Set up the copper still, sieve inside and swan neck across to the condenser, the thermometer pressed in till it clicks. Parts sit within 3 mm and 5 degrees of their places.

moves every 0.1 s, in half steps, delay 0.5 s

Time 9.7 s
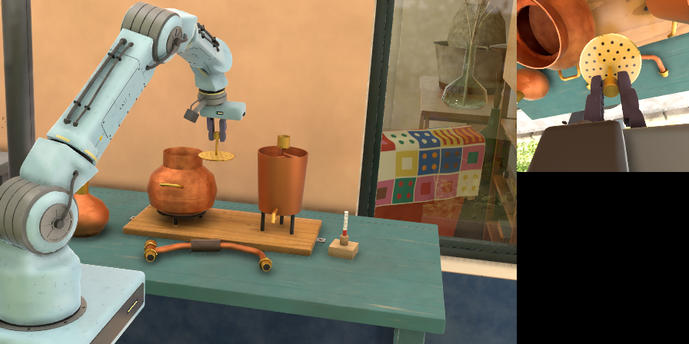C516 R476605690505598519596500473017e451535604

R500500500
hold
R497500503
R488500516
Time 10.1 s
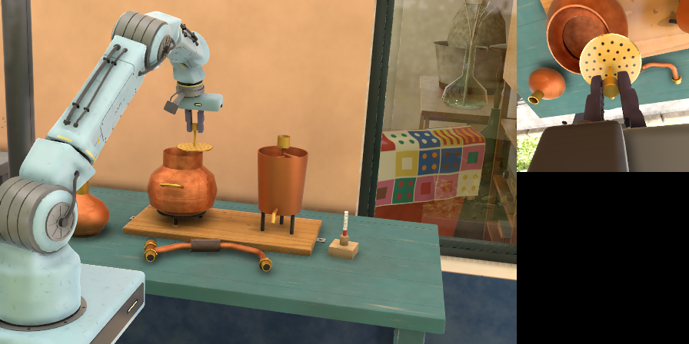C516 R463604702504598519598500479017e445540613

R476502532
R469512542503498500500
R472522539
R484534523
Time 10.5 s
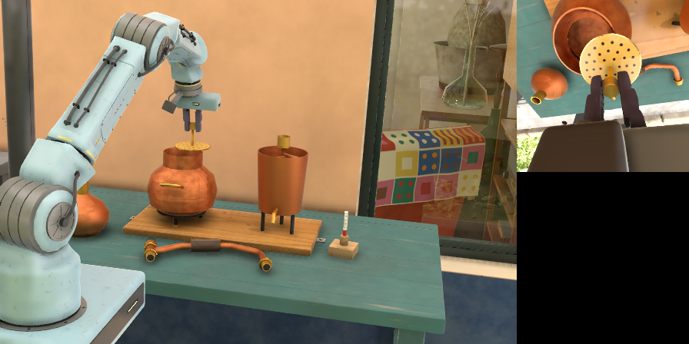C516 R462604703504598519598500479017e445540613

R493544507
R500542500
R500536500
R500528500
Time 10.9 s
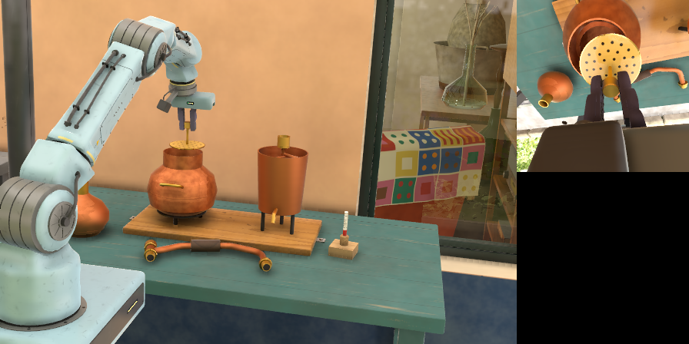C516 R457606710504598520598500480017e442546620

R500520500
R500510500
hold
hold
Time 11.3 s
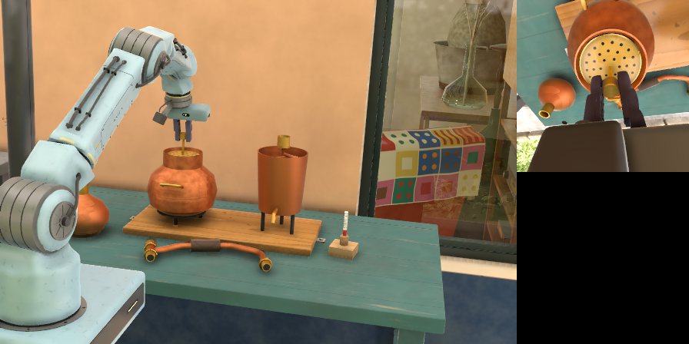C516 R456614712504598521598500480017e442548621

R500502500500500500514
hold
hold
hold
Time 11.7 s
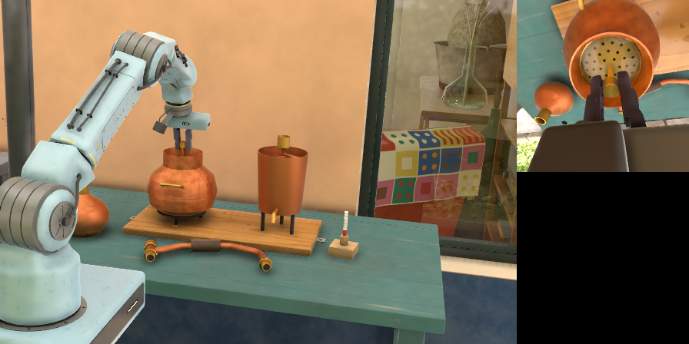C516 R456618712504598521598500480017e443550622

hold
hold
hold
hold
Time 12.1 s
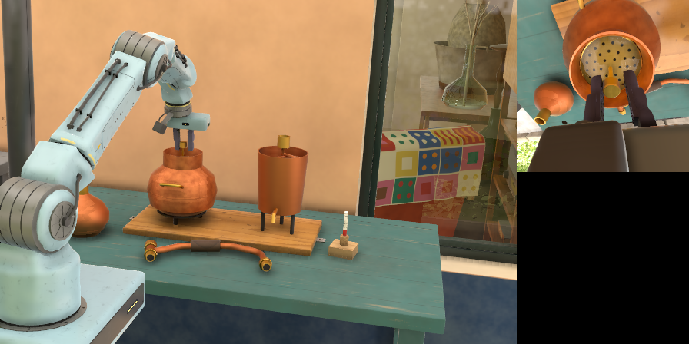C516 R456618712504598520598500480031e443550622

R494476497
R486452492500498500516
R461446480500492500500
R435458470500486500500
R415478462500482500500
R406498460500480500500
R401514460499478501500
